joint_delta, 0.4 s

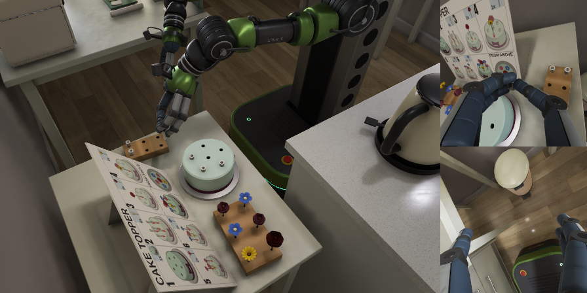R joints -3 -8 92 54 -54 90, 512 -112 28, 36 13 -92, -36 -89 -27, 126, tips 0 -75 146, 12 74 147, -12 74 147. L joints -11 4 93 9 -55 80, 648 176 127, 69 41 -59, 15 -88 -45, 0, tips 0 8 144, 12 -4 144, -12 -13 146. Torso joints 560. Base. Camera 830 725 730, -34 -55 -77, -85 53 0

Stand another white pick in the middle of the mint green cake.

R500500499500500500500i500500500m500500500 L571416601499484499500t500495498i500500500m500509497 B500500500
